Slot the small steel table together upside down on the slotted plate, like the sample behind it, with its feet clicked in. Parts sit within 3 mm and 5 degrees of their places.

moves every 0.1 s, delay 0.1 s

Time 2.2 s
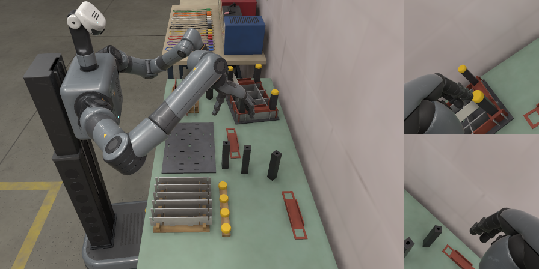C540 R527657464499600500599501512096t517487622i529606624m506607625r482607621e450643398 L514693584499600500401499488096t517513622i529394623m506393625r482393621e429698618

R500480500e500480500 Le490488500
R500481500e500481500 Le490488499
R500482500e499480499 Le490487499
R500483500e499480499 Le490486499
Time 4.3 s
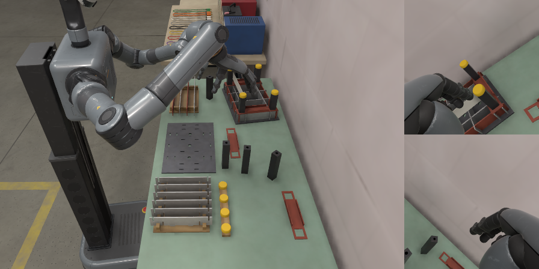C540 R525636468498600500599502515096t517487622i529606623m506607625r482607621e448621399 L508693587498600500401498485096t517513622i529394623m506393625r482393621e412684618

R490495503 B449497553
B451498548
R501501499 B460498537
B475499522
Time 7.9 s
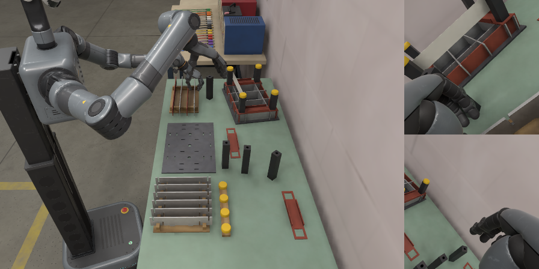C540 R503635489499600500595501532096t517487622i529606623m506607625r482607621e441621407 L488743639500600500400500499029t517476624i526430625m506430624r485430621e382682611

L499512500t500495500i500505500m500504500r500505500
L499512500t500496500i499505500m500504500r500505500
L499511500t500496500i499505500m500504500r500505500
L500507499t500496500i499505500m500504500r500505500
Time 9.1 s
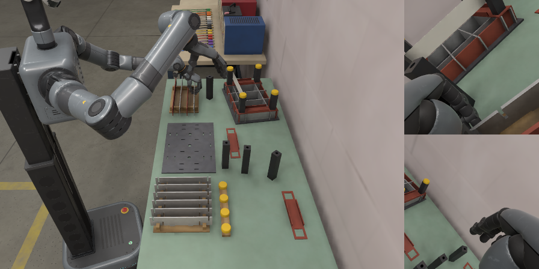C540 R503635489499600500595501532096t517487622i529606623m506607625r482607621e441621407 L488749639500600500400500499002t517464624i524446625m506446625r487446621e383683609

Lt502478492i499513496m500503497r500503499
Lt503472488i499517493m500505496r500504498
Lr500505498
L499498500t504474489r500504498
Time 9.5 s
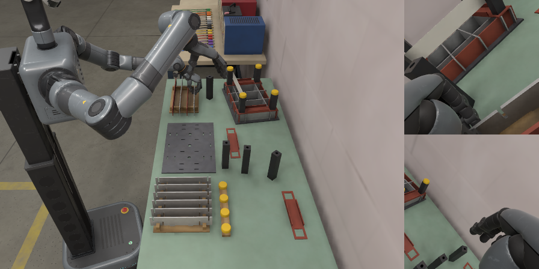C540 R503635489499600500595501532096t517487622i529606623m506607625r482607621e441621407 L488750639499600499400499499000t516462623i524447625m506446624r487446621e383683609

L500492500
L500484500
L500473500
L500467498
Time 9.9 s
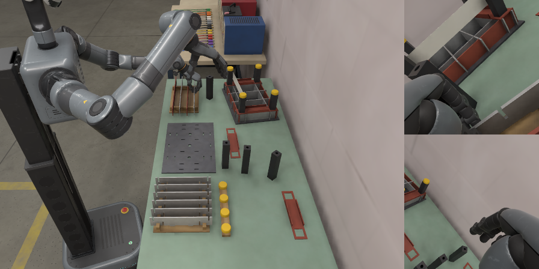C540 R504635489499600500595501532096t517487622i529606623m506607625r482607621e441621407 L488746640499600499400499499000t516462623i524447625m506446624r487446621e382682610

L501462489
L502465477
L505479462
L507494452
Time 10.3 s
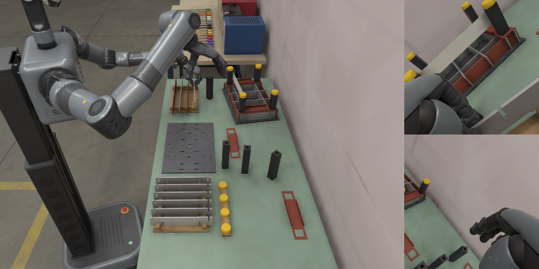C540 R503635489499600500595501532096t517487622i529606623m506607625r482607621e441621408 L488732633500600500400500499000t516462623i524447625m506446624r487447621e379682613

L507501447
L507501446
L507501446
L506501447
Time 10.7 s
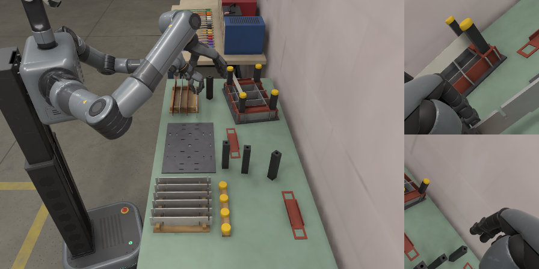C540 R504635489499600500595501532096t517487622i529606623m506607625r482607621e441621408 L492733611500600500400500499000t516462623i524447625m506446624r487447621e378687608

L506501447
L507501447
L507501446
L506501446
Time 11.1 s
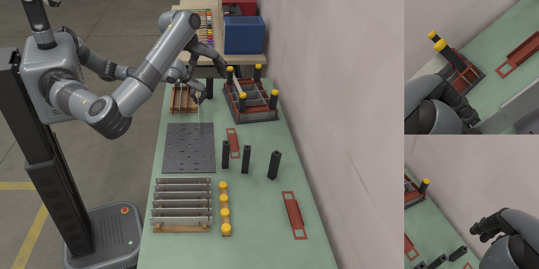C540 R503635489499600500595501532096t517487622i529606623m506607625r482607621e441621407 L495734588500600500400500499000t516462623i524447625m506446624r487447621e381692600

L506501447
L506501447
L506502448
L507503448e514501478
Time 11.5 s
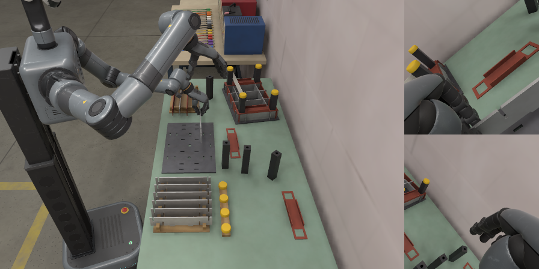C540 R503635489499600500595501532096t517487622i529606623m506607625r482607621e441621407 L497735568500600500400500499000t516462623i524447625m506446624r487447621e386695590

L506506448e516497483
L506508450e519491491
L505510458e519488497
L504510468e517488498
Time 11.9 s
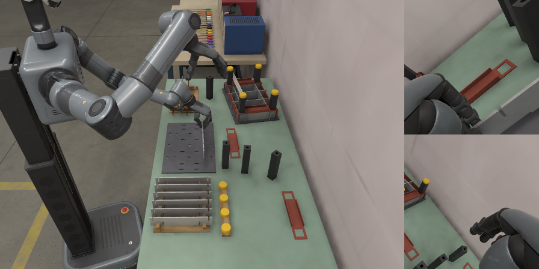C540 R504635489499600500595501532096t517487622i529606623m506607625r482607621e441621407 L500739544500600500400500499000t517462623i524447625m506446624r487447621e393693582

L502512480e510493496
L500513491t505474489r500502499e504499495
L499508498
hold
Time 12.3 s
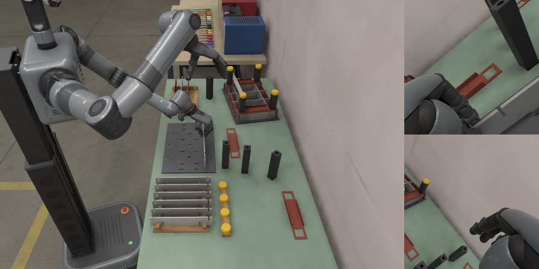C540 R504635489499600500595501532096t517487622i529606623m506607625r482607621e441621407 L501745536500600500400500499000t517461624i524447625m506446624r487447621e398690580

hold
L499498500
hold
hold
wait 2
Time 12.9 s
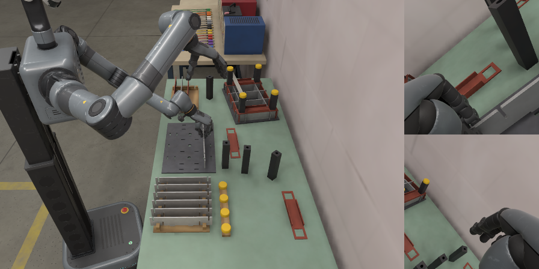C540 R504635489499600500595501532096t517487622i529606623m506607625r482607621e441621407 L501745536500600500400500499000t517461624i524447625m506446624r487446621e398691580

L499497499
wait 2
Li499518492
L499501500499501498500
L498506500498502495500
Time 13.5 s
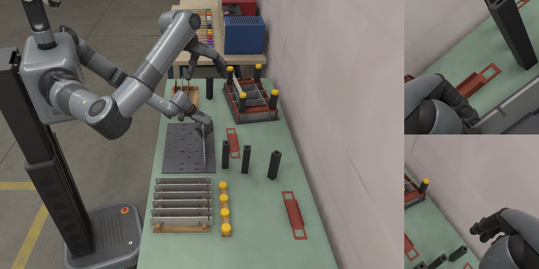C540 R504635489499600500595501532096t517487622i529606623m506607625r482607621e441621407 L501745536500600500400500499000t517461624i524447625m506446624r487446621e398691580

L497508501498502495500
L498505501
L499503501500501497500
L498503499500500495500
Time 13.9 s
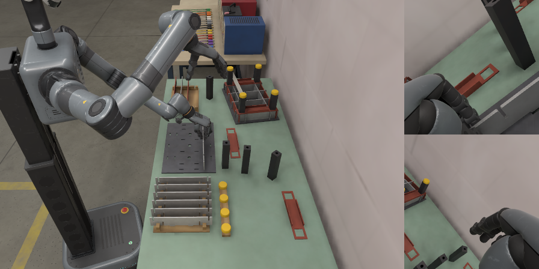C540 R503635489499600500595501532096t517487622i529606623m506607625r482607621e441621407 L501749536505600497400505501000t517461624i524447625m506446624r487446621e395693581

L495503500500500495500
L495501499
L495500500
L496500500
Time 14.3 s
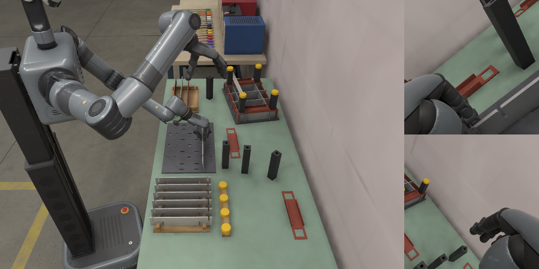C540 R503635489499600500595501532096t517487622i529606623m506607625r482607621e441621407 L500750536511599497401511502000t517461624i524447625m506446624r487446621e392695582

L500499500500500503500
L505499500500500509500
L509498500500500511500
L510498500500500509500
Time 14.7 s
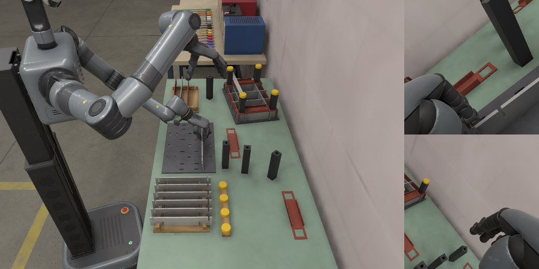C540 R504635489499600500595501532096t517487622i529606623m506607625r482607621e441621407 L500751536508600497400508502000t517461624i524447625m506446624r487446621e394693581

hold
L498499500500500499500
L494499500500500496500
hold
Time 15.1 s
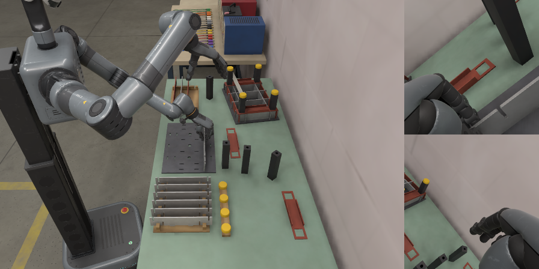C540 R504635489499600500595501532096t517487622i529606623m506607625r482607621e441621407 L502751536498600497400498502000t517461624i524447625m506446624r487446621e399691579

hold
hold
L499500500t504480492i499514494m500504498r500501500
Lt501493498i500505498m500501499
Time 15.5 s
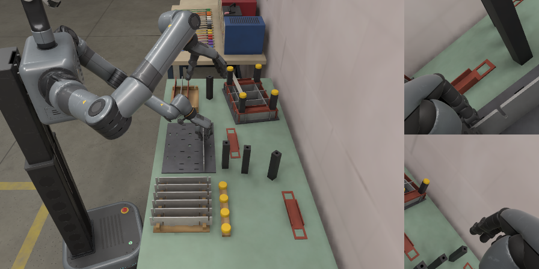C540 R503635489499600500595501532096t517487622i529606623m506607625r482607621e441621407 L501751536500600497400501502000t517461624i524447625m506446624r487446621e397692580

L498499500t500501500i500499500m500499500r500499500
Lt500501500i500499500m500499500r500499500
Lt500501500i500498500m500498500r500498500
L500499500t500502500i500498500m500498500r500497500
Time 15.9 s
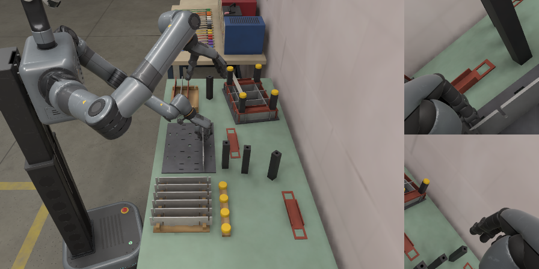C540 R503635489499600500595501532096t517487622i529606623m506607625r482607621e441621407 L501751536500600497400501502002t517464624i524445626m506445624r487445621e397692580

L500496500t500505499i501493499m500494500r499494500
L500491500t500510499i501488499m500489500r499491500
L499483501t500511500i501487500m500487501r499488500
L498476505i501492500m500492501e500495512
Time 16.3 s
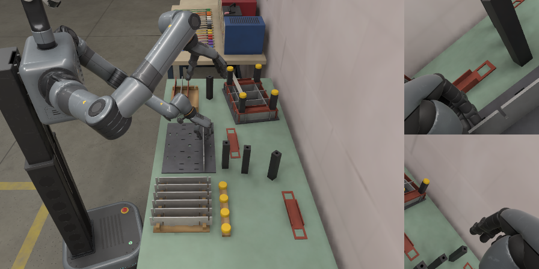C540 R503635489499600500595501532096t517487622i529606623m506607625r482607621e441621407 L501749536500600497400500502014t517468623i525438625m506438624r486439621e397692580

L494478520e494496522
L489484535r500498500
L486491545
L484496549
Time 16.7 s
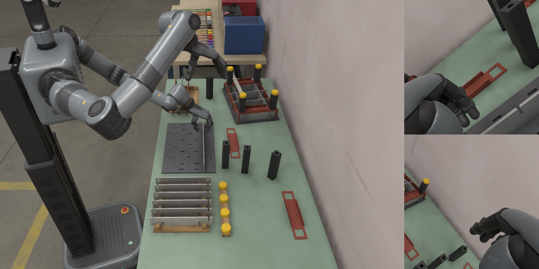C540 R503635488499600500595501532096t517487622i529606623m506607625r482607621e441621407 L498740544501600497400501502029t517476624i526430625m506430625r485430621e394691589

L484498550
L484498550501500500500
L484498550
L484499550501499501500e478489527
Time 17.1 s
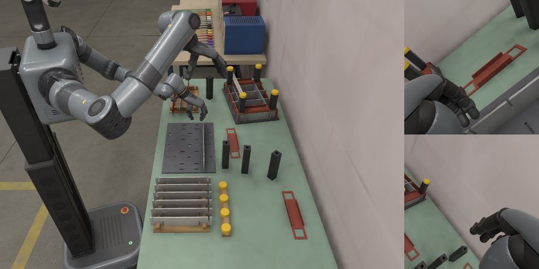C540 R503635489499600500595501532096t517487622i529606623m506607625r482607621e441621407 L492739562501600497400501502030t517476624i526430625m506430625r485430621e383690601

L484499550
L484498550
L484499550
L484499550
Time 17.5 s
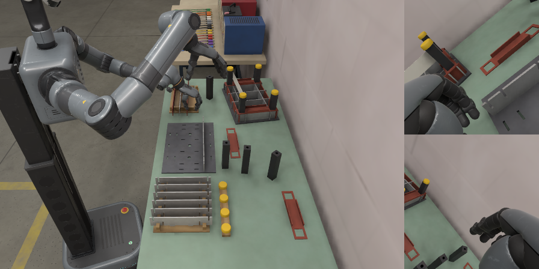C540 R503635489499600500595501532096t517487622i529606623m506607625r482607621e441621407 L485739584500600498400500501030t517476624i526430625m506430625r485430621e374685612

L484499550
L484499550501499500500
L484500550
L484500550
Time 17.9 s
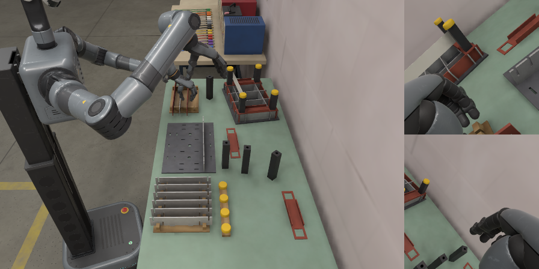C540 R503635489499600500595501532096t517487622i529606623m506607625r482607621e441621407 L478738608500600499400500501030t517476624i526430625m506430625r485430621e365679620

L484500549
L484501547
L487502542
L490505533501499500500
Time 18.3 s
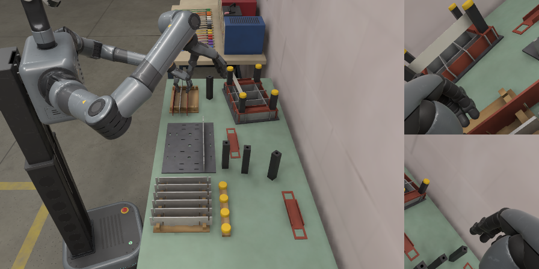C540 R503635489499600500595501532096t517487622i529606623m506607625r482607621e441621407 L471739629500600499400500500030t517476624i526430625m506430625r485430621e359672625

L493510521
L496513510
L499509503
hold
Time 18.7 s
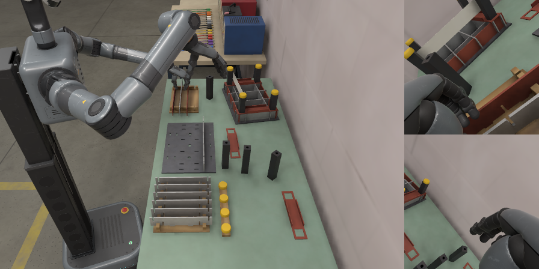C540 R503635489499600500595501532096t517487622i529606623m506607625r482607621e441621407 L468743639500600500400500500030t517476624i526430625m506430625r485430621e359671626

hold
hold
L500506499t500494500i500505500m500505500r500505500
L500512499500500501500
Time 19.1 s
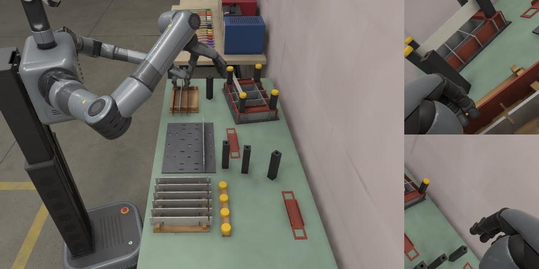C540 R503635489499600500595501532096t517487622i529606623m506607625r482607621e441621407 L468743639500600500400500500029t517476624i526430625m506430625r485430621e359672625

L500513499t500494500i500505500m500505500r500505500
L500511499t500495500i500505500m500505500r500505500
L500508500t500495500i500505500m500505500r500505500
L500504500t500495500i500505500m500505500r500505500
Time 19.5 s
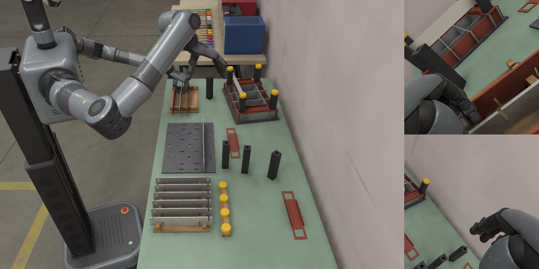C540 R503635489499600500595501532096t517487622i529606623m506607625r482607621e441621407 L468749639499600500400499500015t517469624i525437625m506438625r486437621e360674624

L500501500t500495500i499505500m500505500r500505500
Lt500495500i499505500m500505500r500505500
Lt500495500i499506500m500506500r500505500
Lt500495500i499506500m500506500r500505500
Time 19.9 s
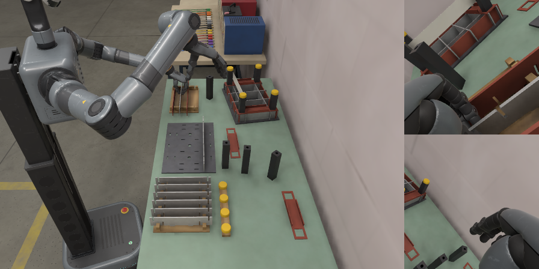C540 R503635489499600500595501532096t517487622i529606623m506607625r482607621e441621407 L468749639499600500400499500003t517463624i524443625m506444625r487443621e361674624

Lt500495498i500503499m500502499r501506500
Lt502484493i500507496m500503497
Lt503475489i499511494m500505496r500504498
Lt504473488i499512494m500506496r500506497
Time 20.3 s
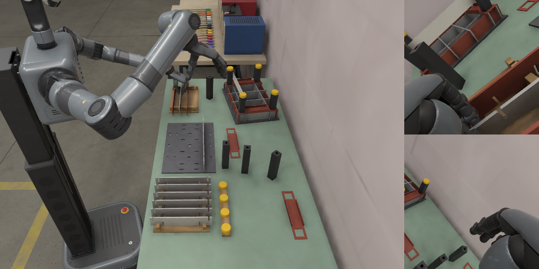C540 R503635489499600500595501532096t517487622i529606623m506607625r482607621e441621407 L468749639499600500400499500000t517462624i524446625m506446625r487447622e361674624

Lm500507497
Lt504475489r500505498
L500498500
L500492500r500506497e499494504
L500483500
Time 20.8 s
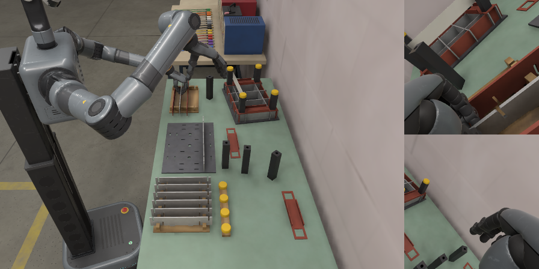C540 R503635489499600500595501532096t517487622i529606623m506607625r482607621e441621407 L468750639499600500400499500000t516461623i524446624m506446624r487446622e361674624

L501473500
L500467498
L499464489
L499466478499500500500i499514494r500503499
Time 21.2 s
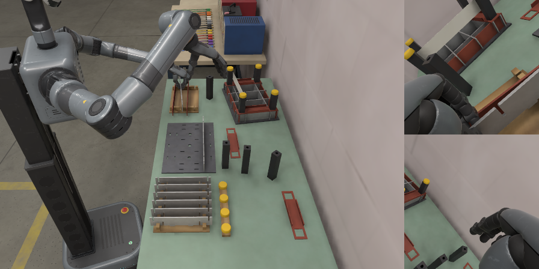C540 R503635489499600500595501532096t517487622i529606623m506607625r482607621e441621407 L468739638499600500400499500000t517460623i524445624m506446624r487448620e359670626

L500480463
L500493453
L499501446
L500500447
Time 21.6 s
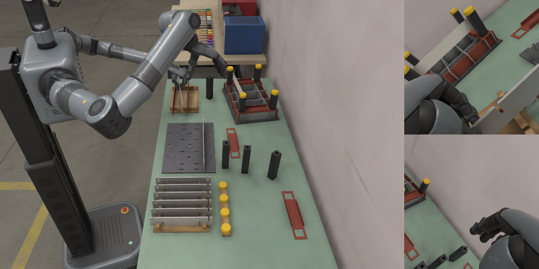C540 R503635489499600500595501532096t517487622i529606623m506607625r482607621e441621407 L468733622499600499400499500000t517460623i524445624m506446624r487448621e355669627

L499501445
L499501446
L499501446499501499500
L499502447
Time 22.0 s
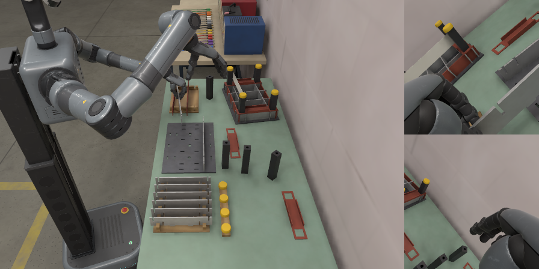C540 R503635489499600500595501532096t517487622i529606623m506607625r482607621e441621407 L467733599499600499400499500000t517460623i524445624m506446624r487448621e356677622

L499501447
L499501446
L499501446
L499501446499501500500e515516481
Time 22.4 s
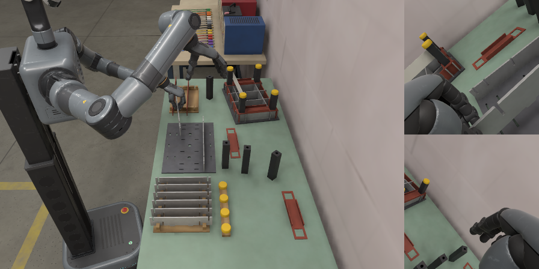C540 R503635489499600500595501532096t517487622i529606623m506607625r482607621e441621407 L467734579500600498400500500000t517460623i524445624m506446624r487448621e359686615

L498502447e515515480
L498504448e515516477
L499506448499500500500e515516474
L499508450e515514474
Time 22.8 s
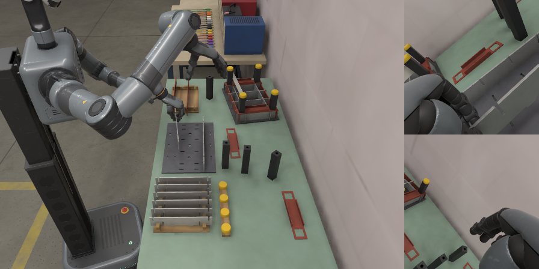C540 R503635489499600500595501532096t517487622i529606623m506607625r482607621e441621407 L467736554500600498400500501000t517460623i524445624m506446624r487448621e366693606

L499510457
L499512467
L499513480
L499513491
